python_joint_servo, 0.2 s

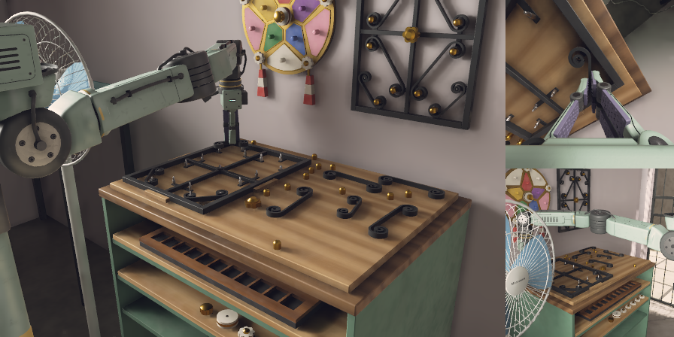R joints 4 98 -100 41 103 -89 76, 894 196 53, 0 0 -100, 63 78 0, 3. Torso joints 618. Base. Camera -83 -759 477, 70 62 -36, 66 -75 -2
arm.servo_j([0.069, 1.703, -1.751, 0.720, 1.793, -1.557, 1.319])
arm.gripper.move(0.003)
torso.move(0.618)
base.move(0.000, 0.000, 0.000)

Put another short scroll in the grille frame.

arm.servo_j([0.069, 1.696, -1.751, 0.720, 1.789, -1.551, 1.319])
arm.gripper.move(0.000)
